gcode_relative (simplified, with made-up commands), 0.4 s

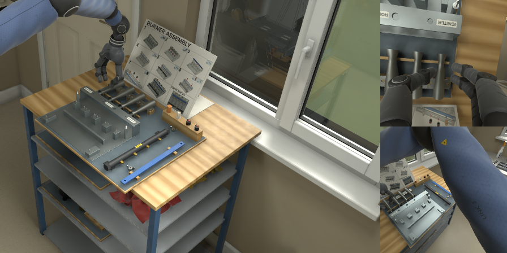R 655 -826 979, -8 18 -98, 72 69 7, 33, tips 0 -29 176, 15 27 178, -15 27 178. Base. Camera -1074 -880 2131, 77 -15 -62, -10 -99 12

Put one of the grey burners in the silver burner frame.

G91 G1 X-0.2 Y-3.4 Z-20.2 A0.5 B-0.3 C-0.5 S33.3
